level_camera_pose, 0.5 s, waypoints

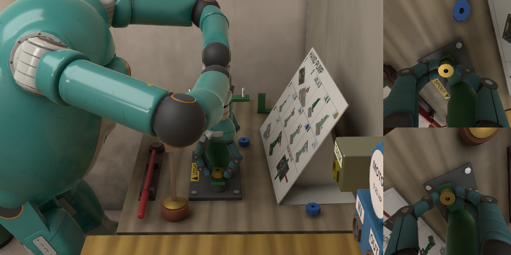R 35 692 1177, 0 100 1, -92 0 40, 29, tips 0 -24 145, 12 22 146, -12 22 147. L 44 692 1348, 1 100 1, 84 0 -54, 30, tips 0 24 145, 12 -22 147, -12 -23 147. Base. Camera 757, -2 44 90, 100 4 0
R509673544500600501408500540029t500500500i500500500m500500500 L511673587501600501584500446030t500500500i500500500m500500500 B500500500

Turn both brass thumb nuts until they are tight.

R509673545501600500420501440022t500504500i500497500m500496500 L511673587500600501589499546022t500496500i500503500m500505500
